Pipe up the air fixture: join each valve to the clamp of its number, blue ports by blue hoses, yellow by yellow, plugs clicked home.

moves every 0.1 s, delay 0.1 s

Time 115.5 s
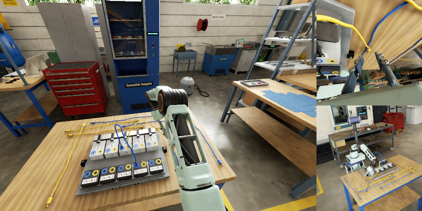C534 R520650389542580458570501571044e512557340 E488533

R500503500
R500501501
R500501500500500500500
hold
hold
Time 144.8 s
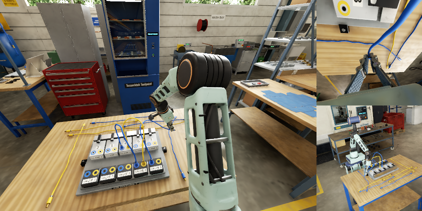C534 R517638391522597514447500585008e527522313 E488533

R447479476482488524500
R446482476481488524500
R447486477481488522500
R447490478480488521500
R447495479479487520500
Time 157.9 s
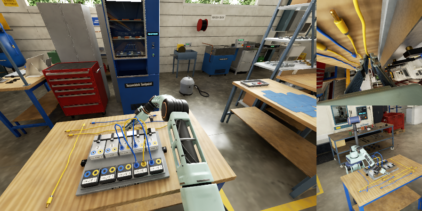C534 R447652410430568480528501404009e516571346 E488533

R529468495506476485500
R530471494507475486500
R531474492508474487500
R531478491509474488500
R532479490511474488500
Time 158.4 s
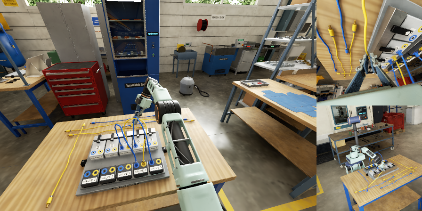C534 R463636407462586467567501426009e509572345 E488533

R534482489512474489500
R535483489513475491500
R537486489513475493500
R539488487514474494500
R539492485514474495500
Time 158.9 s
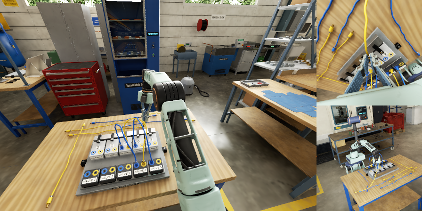C534 R484627400493598481596501471009e509541330 E488533

R537496483513475496500
R534500481512474498500
R531502478512474500500
R527503475512473501500
R520503474511473502500
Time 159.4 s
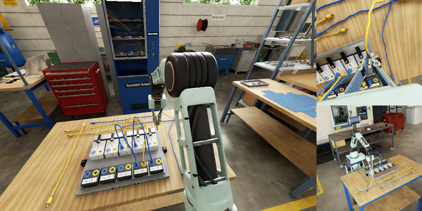C534 R500627390499600503599501515009e516523312 E488533

R514503473510474503500
R511502471509474505500
R508501470509473506500
R506501470509473507500
R504501471508472507500
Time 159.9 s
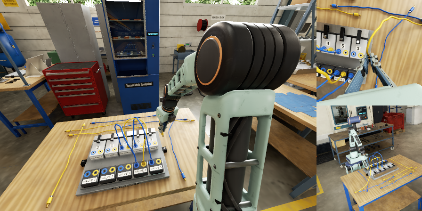C534 R507628373482596521576500565009e528510288 E488533

R503501471507472508500
R502501471506472509500
R502501471505472510500
R500501472504472510500
R499502473503472511500
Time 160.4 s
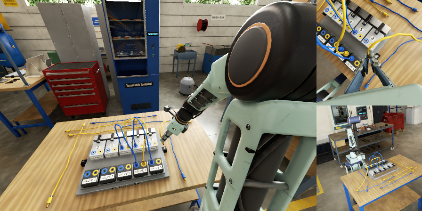C534 R508628359459589517539500592009e533508281 E488533

R498504473502472511500
R497506474501472511500
R494509476500475510500
R493512479499479508500
R494513487500486505500
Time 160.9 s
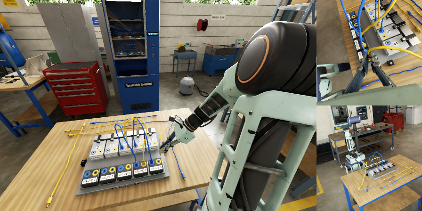C534 R505632344437577492487501599009e544513292 E488533

R496512494500494502500
R498508498
hold
R500501500
hold
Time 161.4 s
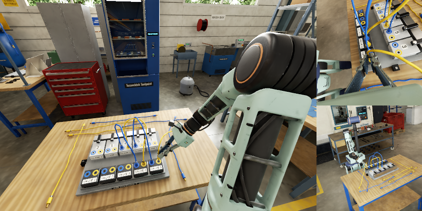C534 R504636342436576488482500598009e546515295 E488533

hold
hold
R499506501
R498512502
R499510502
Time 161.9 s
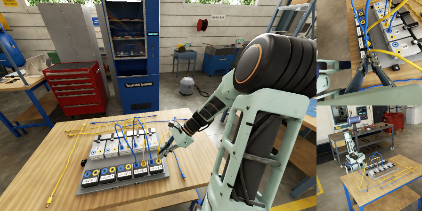C534 R504638343436576488482500598009e547516298 E488533

R500506501
R500504500
R500504499
R500505500
R500506500
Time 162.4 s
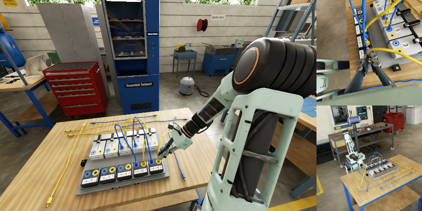C534 R504640343436576488482500598009e548517299 E488533

R499506500
hold
hold
R499504500
R500506500
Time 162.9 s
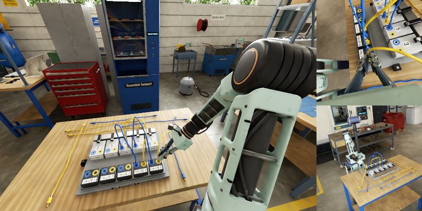C534 R504642343437576488482500598009e548517300 E488533

R500508500
R500509500
R499509500
R499509500
R499510500
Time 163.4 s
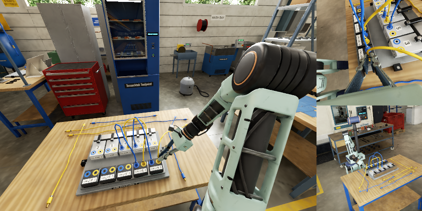C534 R504643343435575488482500598009e549519302 E488533

hold
hold
R499506500
R499503500
R499501500
R499499500
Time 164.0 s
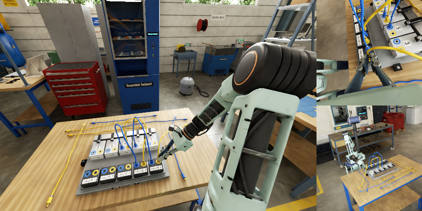C534 R504643343436576488482500598009e549518302 E488533

hold
hold
R499499500500500501512
R499500500
hold
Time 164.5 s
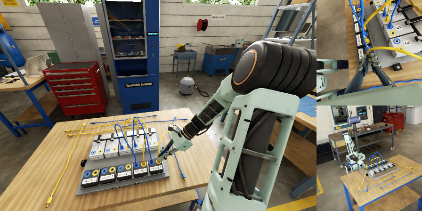C534 R504643343436576488482500598009e549518301 E488533

hold
hold
hold
hold
R507494501
R515487503
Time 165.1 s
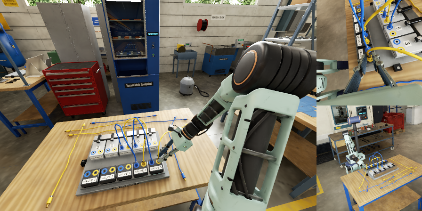C534 R504643343436576488482500598021e549518301 E488533

R526476506500499498500
R534469510501499495523
R536471518503498486500
R533477525505496477500
R526485530506495472500
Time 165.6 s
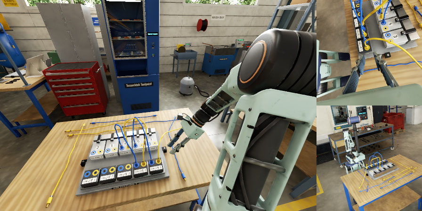C534 R520630349448585490480500598039e545513293 E488533

R523491532507495471500
R521497535508494471500
R521501538509493471500
R521506542510492472500
R520509546510491473500
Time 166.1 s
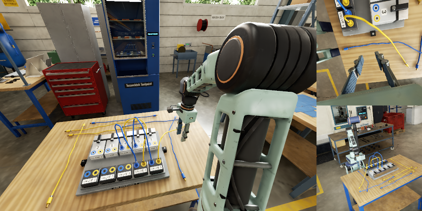C534 R534627370504600501467500594044e533512294 E488533

R520513550511488474500
R519516554512485476500
R518519555512481480500
R517521555512478483500
R516522554511475487500
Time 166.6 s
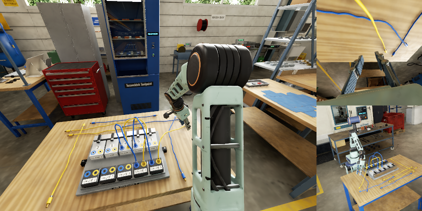C534 R545635395537590524445501583044e527519307 E488533

R513525553510473490500
R511528545508475494500
R507529535506479496500
R504524520503486498500
R500517508501493500500
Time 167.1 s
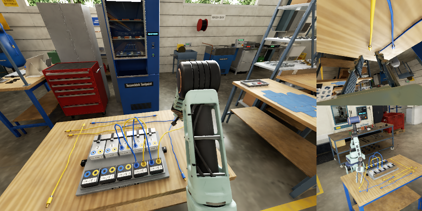C534 R552648419533579551416501554044e524529321 E488533

R499509502
hold
R499502500
hold
hold
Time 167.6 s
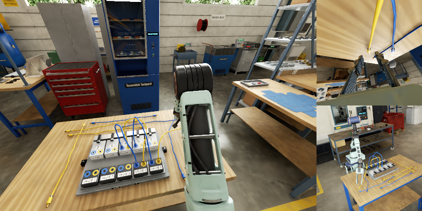C534 R552652420531579553414500551044e522532324 E488533

hold
R500493500
R499487500501501499500
R497487500504505497500
R493494500507509495500
R493506502508512494500
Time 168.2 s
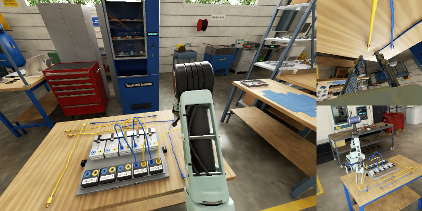C534 R551648420534577554416500554044e519531322 E488533

R496515502508513494500
R498516502506509496500
R499512501504505497500
R500507500
R500504500
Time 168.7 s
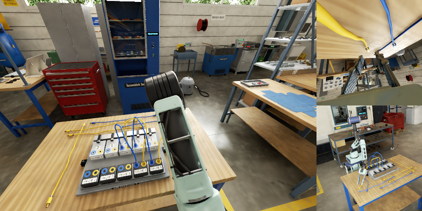C534 R550653420550567555427500568044e502540327 E488533

hold
hold
hold
R501506500498500502492
R503512500497499503482
R504515501497499503500
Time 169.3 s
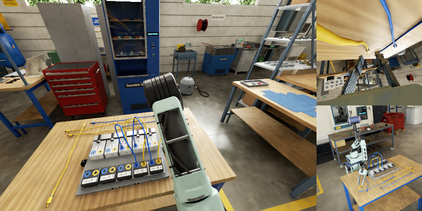C534 R550656420550568553427500568040e504541328 E488533

R502515501497499503500
R501511501
R501508500
hold
hold
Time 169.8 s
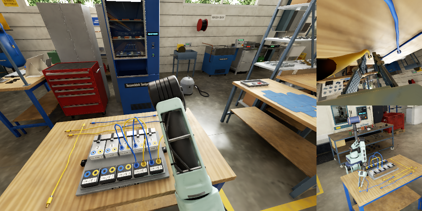C534 R551662421547572552426500567026e505544331 E488533

hold
R500500501500500500485
hold
hold
hold
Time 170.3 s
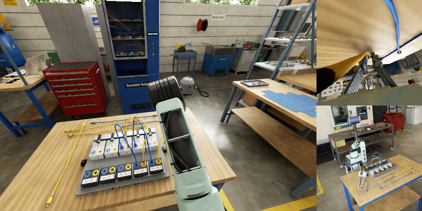C534 R551662421547572552426500567012e505544331 E488533

hold
hold
R502500501
R503500503
R504501504500500500489
hold
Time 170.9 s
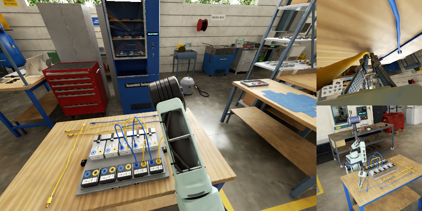C534 R552662422547572552426500567011e505544331 E488533

hold
R500500500
hold
hold
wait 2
R500492500
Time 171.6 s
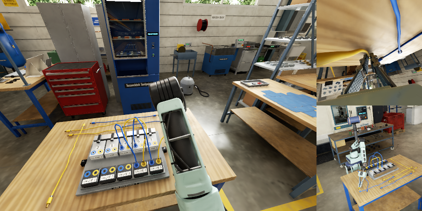C534 R552662422547572552426500567008e506545332 E488533

R498483498499501501500
R490474490496502504500
R480470481492503507500
R470471473488504511500
R462475467485504514500
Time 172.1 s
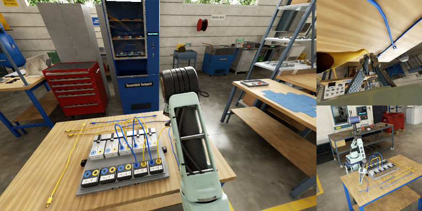C534 R544649415541581542429500570008e518531323 E488533

R457478464483504517500
R454480464481504519500
R452481465480503520500
R451481467480502522500
R451482468479502523500
